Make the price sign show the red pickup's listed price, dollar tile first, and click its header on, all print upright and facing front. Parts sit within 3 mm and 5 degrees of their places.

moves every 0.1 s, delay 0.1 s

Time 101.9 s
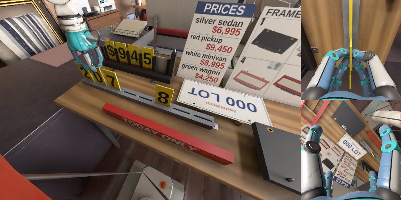C550 R598454262500600499408500539126t500427623i572500623m500572623r428500623e629414198 L450551339500600500537500407008t500511624i511500624m500490624r490500624e386477311 E524550

L500488499t500490496i488500495m500509495r507500495
L500476500t500486493i481500490m500517490r514500490
L501465502t500484491i478500487m500521487r519500488
L503458505m500520488
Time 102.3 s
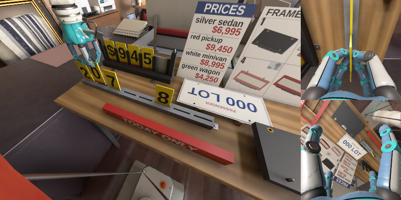C550 R598454262500600499408500539126t500427623i572500623m500572623r428500623e629414198 L450542339500600500537500407004t500508623i509500623m500491622r491500622e385473311 E524550

L506454510r517500490
L511455513t500486492
L522462514
L534473512
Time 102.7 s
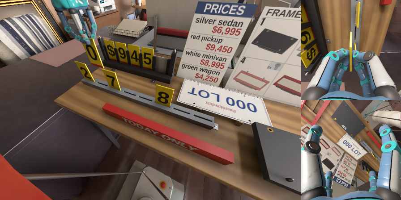C550 R598454262500600499408500539126t500427623i572500623m500572623r428500623e629414198 L456524344500600500537500407003t500508623i508500623m500492623r491500622e389467315 E524550

L543485509
L548494506
L549498505
L549499505
